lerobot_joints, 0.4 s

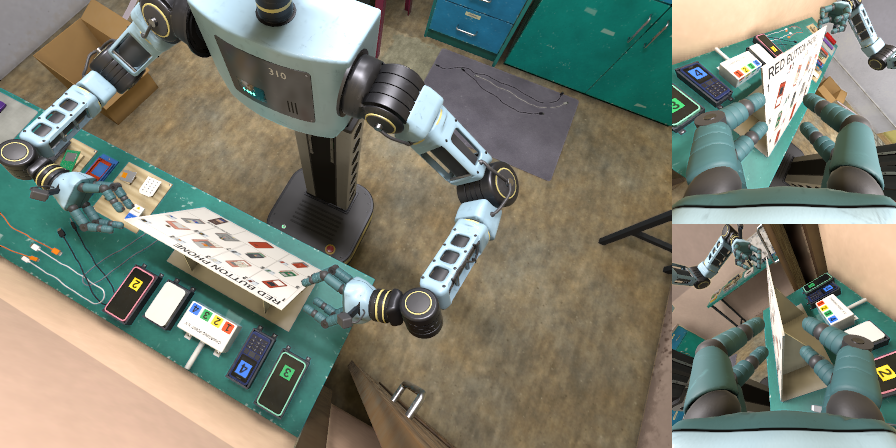R joints 17 48 -9 90 121 -85 41, 464 -216 1061, 4 95 -30, 87 -18 -46, 38, tips 19 -27 131, 19 27 131, -19 27 131, -19 -26 131. L joints -12 58 13 110 120 -74 54, 416 247 1062, 20 -88 -43, -75 -42 51, 38, tips 19 27 131, 19 -27 131, -19 -27 131, -19 27 131. Torso joints 774. Base. Camera 480 335 1774, -29 -15 -95, -45 89 -1
{"right_j1.pos": 17.1, "right_j2.pos": 48.1, "right_j3.pos": -9.1, "right_j4.pos": 90.0, "right_j5.pos": 120.8, "right_j6.pos": -85.2, "right_j7.pos": 41.2, "right_grip.pos": 34, "right_thumb_x.pos": 18.6, "right_thumb_y.pos": -27.4, "right_thumb_z.pos": 130.6, "right_index_x.pos": 18.6, "right_index_y.pos": 26.6, "right_index_z.pos": 131.0, "right_middle_x.pos": -18.6, "right_middle_y.pos": 26.6, "right_middle_z.pos": 131.0, "right_ring_x.pos": -18.6, "right_ring_y.pos": -26.4, "right_ring_z.pos": 130.5, "left_j1.pos": -11.9, "left_j2.pos": 58.0, "left_j3.pos": 13.4, "left_j4.pos": 110.4, "left_j5.pos": 119.5, "left_j6.pos": -73.7, "left_j7.pos": 54.1, "left_grip.pos": 34, "left_thumb_x.pos": 18.6, "left_thumb_y.pos": 27.3, "left_thumb_z.pos": 131.0, "left_index_x.pos": 18.6, "left_index_y.pos": -27.0, "left_index_z.pos": 131.2, "left_middle_x.pos": -18.6, "left_middle_y.pos": -27.0, "left_middle_z.pos": 131.2, "left_ring_x.pos": -18.6, "left_ring_y.pos": 27.0, "left_ring_z.pos": 131.2, "t1.pos": 773.9, "forward.pos": 0.0, "left.pos": 0.0, "turn_left.pos": 0.0}

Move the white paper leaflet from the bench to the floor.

{"right_j1.pos": 2.3, "right_j2.pos": 46.6, "right_j3.pos": -7.2, "right_j4.pos": 93.1, "right_j5.pos": 118.7, "right_j6.pos": -81.1, "right_j7.pos": 31.0, "right_grip.pos": 36, "right_thumb_x.pos": 18.6, "right_thumb_y.pos": -28.2, "right_thumb_z.pos": 130.7, "right_index_x.pos": 18.6, "right_index_y.pos": 27.9, "right_index_z.pos": 131.3, "right_middle_x.pos": -18.6, "right_middle_y.pos": 27.9, "right_middle_z.pos": 131.3, "right_ring_x.pos": -18.6, "right_ring_y.pos": -28.1, "right_ring_z.pos": 130.7, "left_j1.pos": 4.1, "left_j2.pos": 47.2, "left_j3.pos": -7.6, "left_j4.pos": 93.0, "left_j5.pos": 117.8, "left_j6.pos": -81.1, "left_j7.pos": 32.4, "left_grip.pos": 35, "left_thumb_x.pos": 18.6, "left_thumb_y.pos": 27.5, "left_thumb_z.pos": 131.3, "left_index_x.pos": 18.6, "left_index_y.pos": -27.9, "left_index_z.pos": 131.4, "left_middle_x.pos": -18.6, "left_middle_y.pos": -27.9, "left_middle_z.pos": 131.4, "left_ring_x.pos": -18.6, "left_ring_y.pos": 27.9, "left_ring_z.pos": 131.4, "t1.pos": 773.9, "forward.pos": 0.0, "left.pos": 0.0, "turn_left.pos": 0.0}
